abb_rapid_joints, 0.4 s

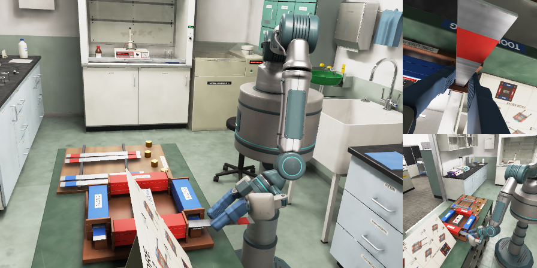R joints -91 73 83 88 -46 -30, 197 669 940, 71 31 -63, -39 92 1, 29. Torso joints 415. Base. Camera 172 1477 1492, 9 -93 -35, -99 -12 6
MoveAbsJ [-91.0,72.7,83.3,88.5,-46.1,-30.2], vmax, fine, tool0;
g_MoveTo 29.2;
Set_torso [415.0];
Set_base [0.0,0.0,0.0];

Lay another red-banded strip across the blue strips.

MoveAbsJ [-91.2,73.9,82.2,87.7,-47.8,-29.8], vmax, fine, tool0;
g_MoveTo 0.0;
